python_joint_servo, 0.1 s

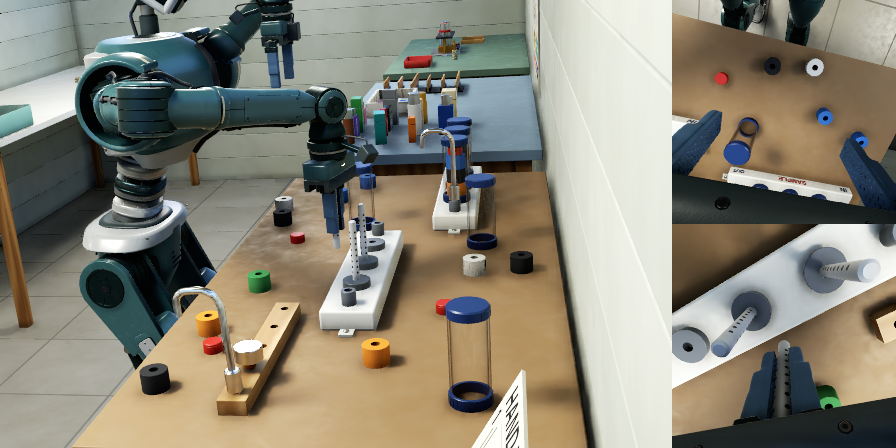R joints 105 61 -109 106 -85 81 58, 444 -302 119, 1 0 -100, -26 -97 -1, 11. L joints 134 39 -92 126 -48 91 -93, 267 109 317, 0 0 -100, 0 100 0, 110. Torso joints 416. Base. Camera 753 -1750 588, -20 93 -30, 98 18 -8
right.servo_j([1.829, 1.070, -1.908, 1.855, -1.490, 1.422, 1.019])
right.gripper.move(0.011)
left.servo_j([2.338, 0.678, -1.612, 2.194, -0.831, 1.584, -1.631])
left.gripper.move(0.110)
torso.move(0.416)
base.move(0.000, 0.000, 0.000)

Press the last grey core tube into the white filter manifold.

right.servo_j([1.802, 0.921, -1.897, 1.829, -1.478, 1.385, 1.137])
right.gripper.move(0.000)
left.servo_j([2.339, 0.678, -1.610, 2.192, -0.828, 1.586, -1.632])
